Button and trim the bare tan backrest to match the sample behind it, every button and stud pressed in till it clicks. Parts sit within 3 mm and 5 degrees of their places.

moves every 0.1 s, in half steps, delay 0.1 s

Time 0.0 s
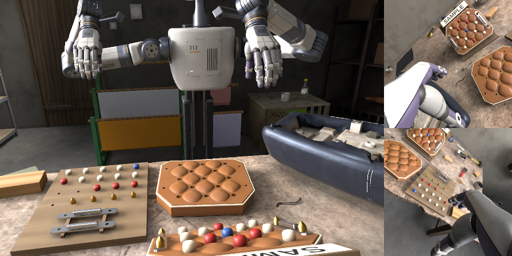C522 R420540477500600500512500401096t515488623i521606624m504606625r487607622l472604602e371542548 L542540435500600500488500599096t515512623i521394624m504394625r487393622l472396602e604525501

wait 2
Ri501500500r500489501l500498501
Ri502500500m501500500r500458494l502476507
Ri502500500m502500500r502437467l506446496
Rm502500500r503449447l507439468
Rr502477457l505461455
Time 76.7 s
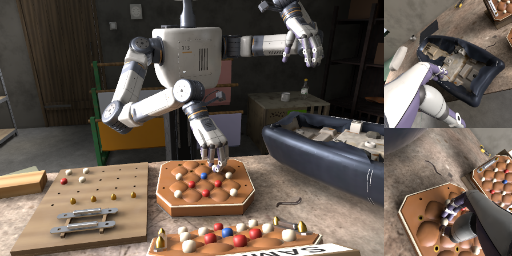C522 R514598421500600500554500416017t515530625i524562626m507562626r490542560l478540554e434580479 L586535479500600500462500592096t515512623i521394624m504394625r487393622l472396602e626527555

R464446498t500498499i500504499r500498504
R428448496
R400466497t500501500m500499500r500500502l500500502
R378484495i500500501r500500502
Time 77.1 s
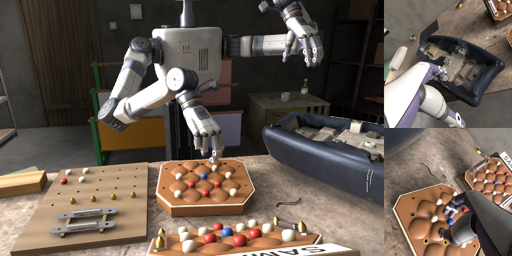C522 R507589421500600500554500416028t515525624i524568625m506569625r490540564l478540557e429577478 L586535479500600500462500592096t515512623i521394624m504394625r487393622l472396602e626527555

R374494497
R374500497l501499502
R376500495
R376500495
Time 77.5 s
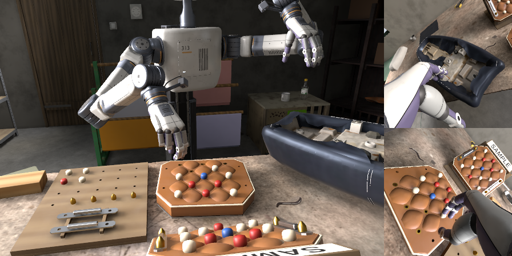C522 R483587420500600500554500416027t515526625i524568626m506568625r490540566l478540559e410575484 L586535479500600500462500592096t515512623i521394624m504394625r487393622l472396602e626527555

R376500495
R376500497
R376500495
R376502495
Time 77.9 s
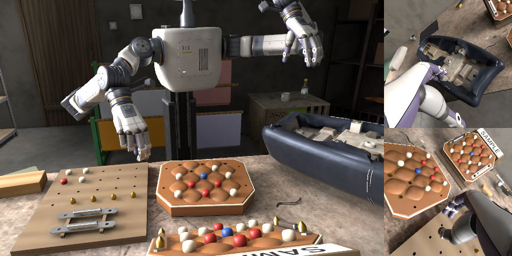C522 R458587419500600500554500416027t515526625i524568626m506568625r490540566l479539560e392570494 L586535479500600500462500592096t515512623i521394624m504394625r487393622l472396602e626527555

R376506495
R376512495
R384518496
R406522497
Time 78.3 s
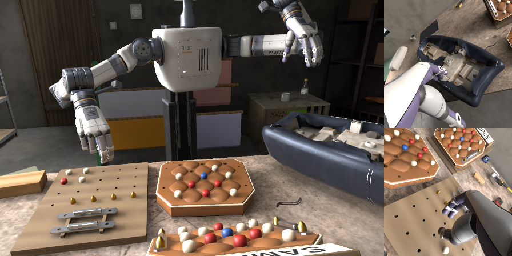C522 R434588418500600500554500416027t515526625i524568626m506568625r490540566l479539560e378561505 L586535479500600500462500592096t515512623i521394624m504394625r487393622l472396602e626527555

R430522498
R462514500
hold
R498500500
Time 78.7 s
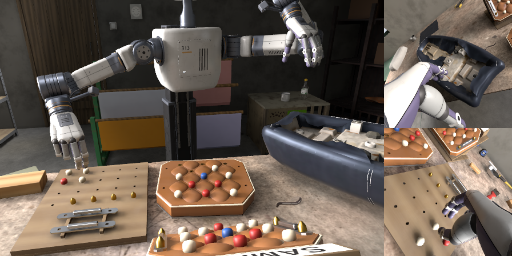C522 R419592418500600500554500416027t515526625i524568626m506568625r490540566l479539560e373559511 L586535479500600500462500592096t515512623i521394624m504394625r487393622l472396602e626527555

hold
hold
R502526500
R502548500
R502558500
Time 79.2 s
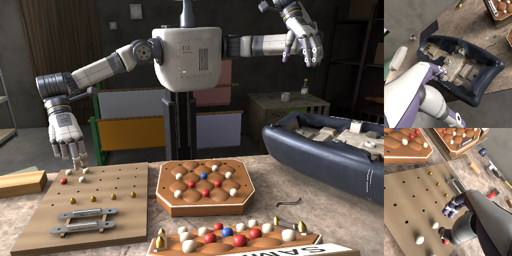C522 R419592418500600500554500416027t515526625i524568626m506568625r490540566l479539560e373559511 L586535479500600500462500592096t515512623i521394624m504394625r487393622l472396602e626527555

R500546498
R500536500
R500524500
R500512500
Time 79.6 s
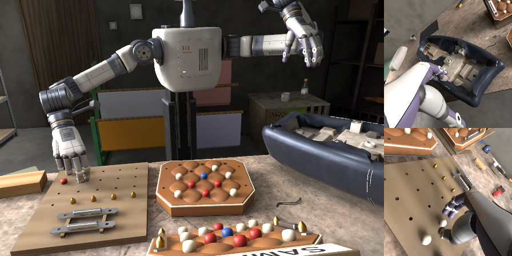C522 R419603418500600500554500416027t515526625i524568626m506568625r490540566l479539560e375564512 L586535479500600500462500592096t515512623i521394624m504394625r487393622l472396602e626527555

hold
hold
hold
Rt500506500i500493500m500495500
hold
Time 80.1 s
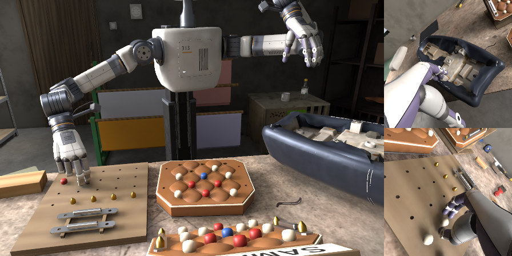C522 R419604418500600500554500416027t515526625i524568626m506568625r490540566l479539560e375565513 L586535479500600500462500592096t515512623i521394624m504394625r487393622l472396602e626527555

Rt500506500i499493500m500495500
Rt500506500i499493500m500495500
Rt500505500i500493500m500495500
Rt500501499i500497499m500495500
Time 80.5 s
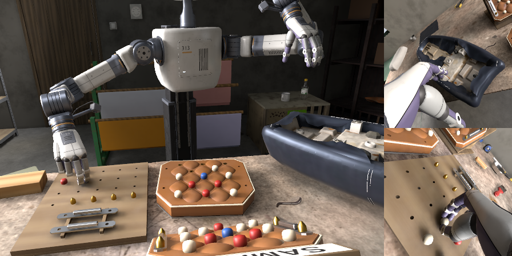C522 R419604418500600500554500416013t515532625i524560626m506561626r490540566l479539560e375565513 L586535479500600500462500592096t515512623i521394624m504394625r487393622l472396602e626527555

Rt500504499i500496499m500499500
Rt501509497i499495498m500498498r500501499l500500498
R500496500t501510497r500500497
R500488500t501509498l500500497
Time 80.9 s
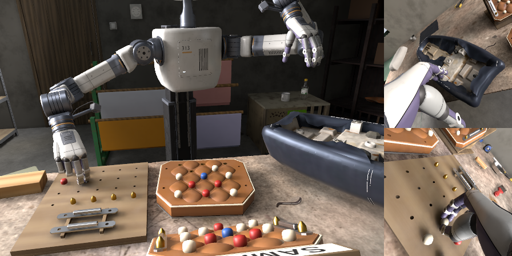C522 R419604418500600500554500416011t515533625i524558626m506559625r490540565l479539559e375565513 L586535479500600500462500592096t515512623i521394624m504394625r487393622l472396602e626527555

R502472500i499495498m500497499r500500497
R504454500r500500497l500500498
R518436501l500501498
R542426500
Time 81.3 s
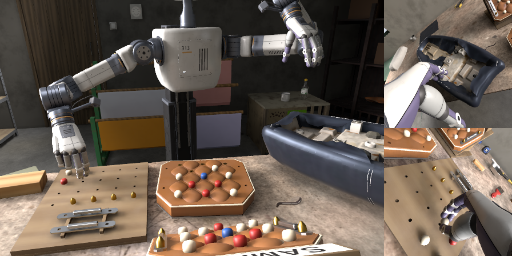C522 R420598418500600500554500416011t515533625i525558626m506560625r491540561l479539556e374563512 L586535479500600500462500592096t515512623i521394624m504394625r487393622l472396602e626527555

R570438504r499501498l500501498
R592460503
R608484504
R614496502
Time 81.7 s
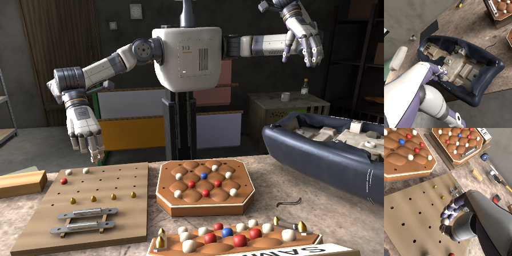C522 R434587418500600500554500416011t515533625i525558626m506560625r490541559l478541554e376559506 L586535479500600500462500592096t515512623i521394624m504394625r487393622l472396602e626527555

R614500504
R614500504
R614500504
R614500504
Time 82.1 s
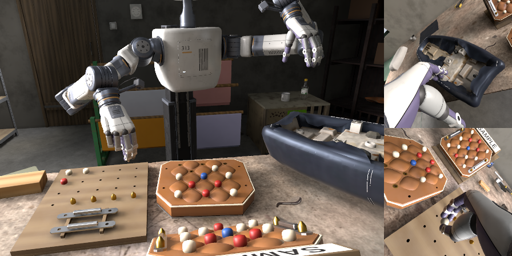C522 R456587419500600500554500416011t515533625i525558626m506560625r490541559l478541554e388567496 L586535479500600500462500592096t515512623i521394624m504394625r487393622l472396602e626527555

R612500504
R612504504
R612510504
R608516506
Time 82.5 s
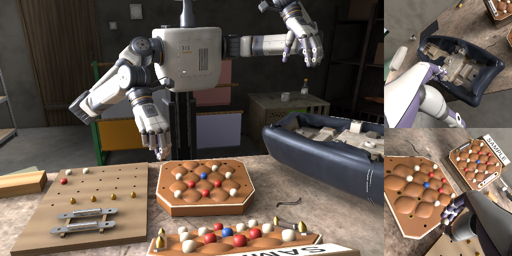C522 R479587420500600500554500416011t515533625i525558626m506560625r490541559l478541554e403573486 L586535479500600500462500592096t515512623i521394624m504394625r487393622l472396602e626527555

R592518503
R572520502
R544516502
R520508501t502508498r500501499
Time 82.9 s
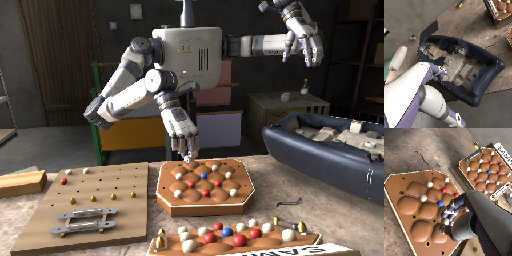C522 R496591421500600500554500416011t515533625i525558626m506560625r490541559l478541554e418577481 L586535479500600500462500592096t515512623i521394624m504394625r487393622l472396602e626527555

hold
hold
hold
R500512502
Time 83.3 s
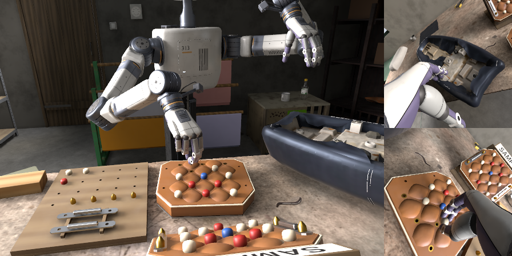C522 R497591421500600500554500416011t516533625i525558626m506559625r490541559l478541554e420577481 L586535479500600500462500592096t515512623i521394624m504394625r487393622l472396602e626527555

R500522502
R500526502
R500522500
R500518500
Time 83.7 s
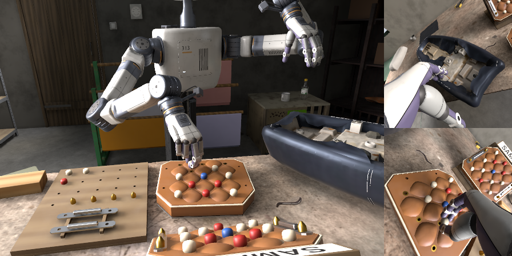C522 R497595421500600500554500416011t516533625i525558626m506559625r490541559l478541554e419579482 L586535479500600500462500592096t515512623i521394624m504394625r487393622l472396602e626527555

R500516500
R500512500
R500512500
hold
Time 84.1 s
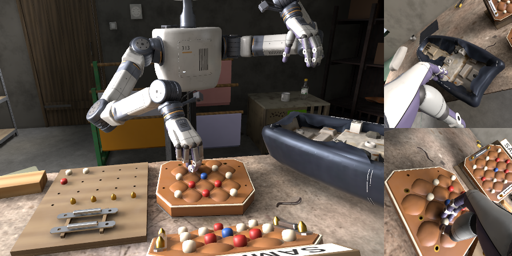C522 R497598421500600500554500416011t516533625i525558626m506559625r490541559l478541554e419580483 L586535479500600500462500592096t515512623i521394624m504394625r487393622l472396602e626527555

R500504500
hold
hold
R500500500t501504499i499497499m500499499
R500498500t501500500i500500501m500499500
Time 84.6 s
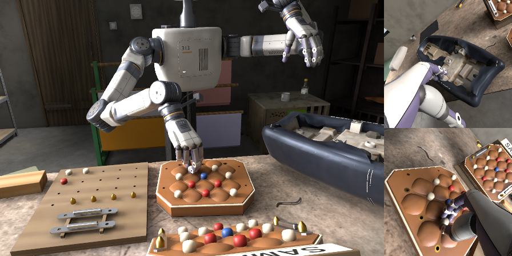C522 R497599421500600500554500416011t516533625i525558626m506559625r490541559l478541554e419580483 L586535479500600500462500592096t515512623i521394624m504394625r487393622l472396602e626527555

Rt500498500i500502500m500502500
R500494500t500496500i500504500m500504500
R500488500t500492499i501512499m500510500r500500502l500500501
R496478500t500494499i499509499m500508500r500500503l500500502
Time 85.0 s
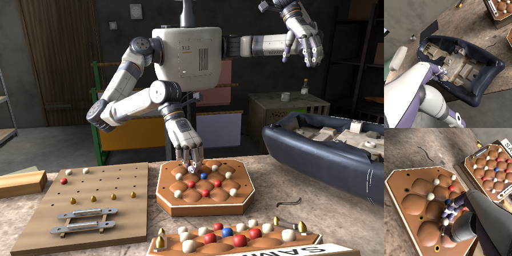C522 R497598421500600500554500416017t516530625i525561626m506562625r490541559l478541554e419580483 L586535479500600500462500592096t515512623i521394624m504394625r487393622l472396602e626527555

R484460501i499505499m500504500r500500504l500500503
R466448504t499500500i499500500r500501503l500500502
R433450508m500499500r500500502l500500502
R403466511r500500502
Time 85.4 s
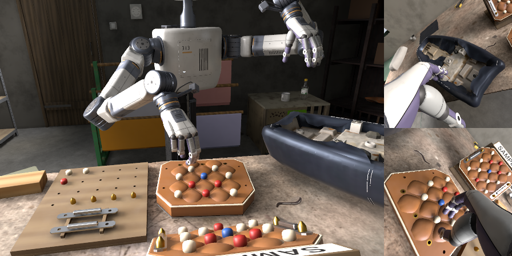C522 R493590421500600500554500416028t515525624i524568625m506568625r490542563l478541557e417577482 L586535479500600500462500592096t515512623i521394624m504394625r487393622l472396602e626527555

R383482514
R379494513r500500502
R379500513r500499501l501499501
R379500513r500499501
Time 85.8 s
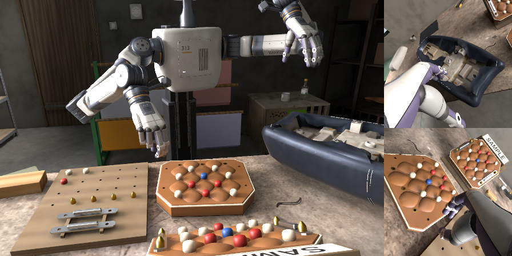C522 R470587424500600500554500416027t515526624i524568626m506568625r490541565l478541558e400573489 L586535479500600500462500592096t515512623i521394624m504394625r487393622l472396602e626527555

R379500513r500499501
R379500515l500499501
R381504516
R385504514e442468573
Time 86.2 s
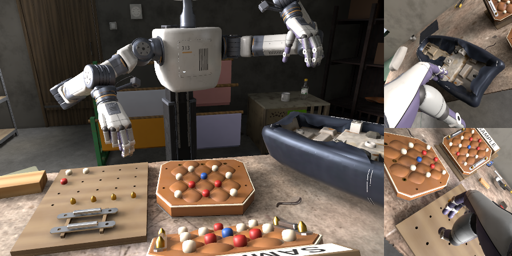C522 R446587427500600500554500416027t515526624i524568626m506568625r490540566l478539559e380563502 L586535479500600500462500592096t515512623i521394624m504394625r487393622l472396602e626527555

R387512512l501500500e468512570
R389520512e486542565
R403524511e493538554
R427522510
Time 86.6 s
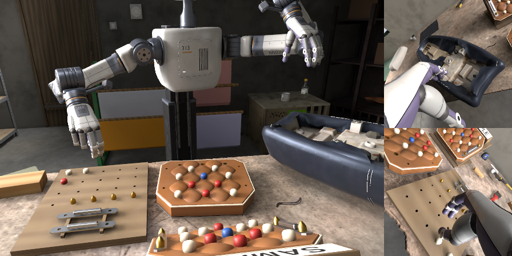C522 R424589429501600500554499416027t515526624i524568626m506568625r490540566l479539559e372562516 L586535479500600500462500592096t515512623i521394624m504394625r487393622l472396602e626527555

R460514506
R484506501
R498502500
hold
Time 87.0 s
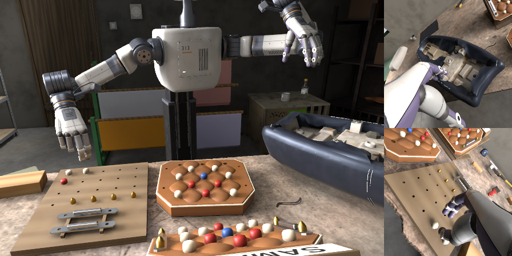C522 R417592430500600500554500416027t515526624i524568626m506568625r490540566l479539559e372567522 L586535479500600500462500592096t515512623i521394624m504394625r487393622l472396602e626527555

hold
R502524500
R502546500
R502558500
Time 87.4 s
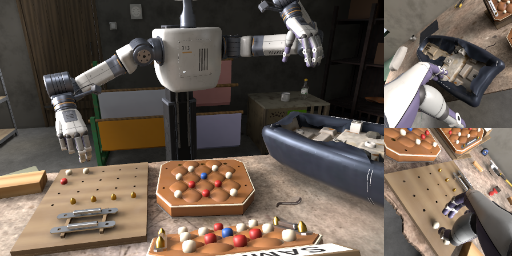C522 R417595430500600500554500416027t515526624i524568626m506568625r490540566l479539559e372567522 L586535479500600500462500592096t515512623i521394624m504394625r487393622l472396602e626527555

R500548500
R500536500
R500522502
R500512500
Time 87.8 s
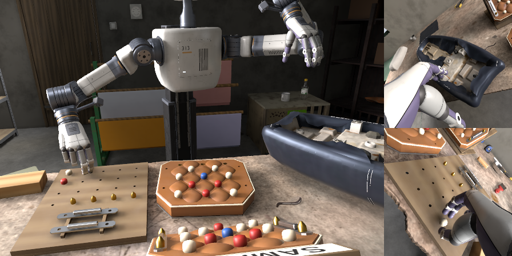C522 R417603430500600500554500416027t515526624i524568626m506568625r490540566l479539559e373571524 L586535479500600500462500592096t515512623i521394624m504394625r487393622l472396602e626527555

hold
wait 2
Rt500505500i500494500m500495500
hold
Rt500505500i500494500m500495500
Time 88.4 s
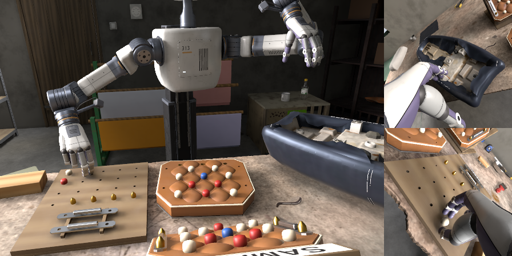C522 R417604430500600500554500416025t515527624i524567626m506567625r490540566l479539559e374571524 L586535479500600500462500592096t515512623i521394624m504394625r487393622l472396602e626527555

Rt500504500i500494500m500495500
Rt500504500i500494500m500495500
Rt500504500i500494500m500495500
Rt500501500i500498500m500499500
